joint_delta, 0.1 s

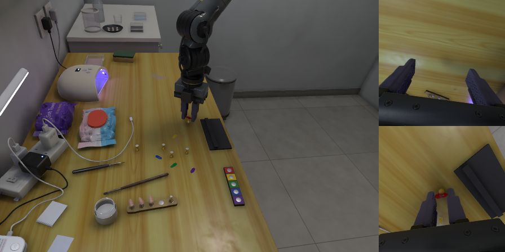R joints 70 65 -118 89 -44 -7 53, 372 -458 36, 0 0 -100, -87 49 0, 23. L joints -1 3 -14 107 3 -98 12, 434 168 116, 12 0 -99, 0 100 0, 94. Torso joints 497. Base. Camera 512 207 540, -16 -76 -63, -99 16 7

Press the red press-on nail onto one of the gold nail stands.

R522515500551476478464494 L500500501501500500499500 B500500500
